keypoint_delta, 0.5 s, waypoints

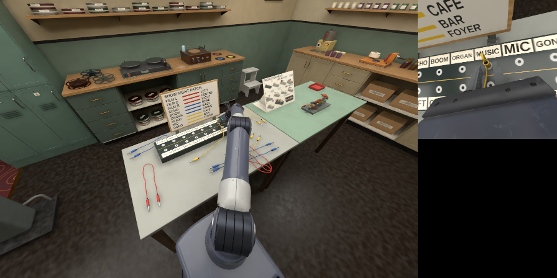R 91 674 873, -40 77 49, 78 1 63, 26. Base. Head -31 45. Camera 762, 0 71 70, 100 0 0

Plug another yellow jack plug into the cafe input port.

R515402453485494488498513481 B500500500
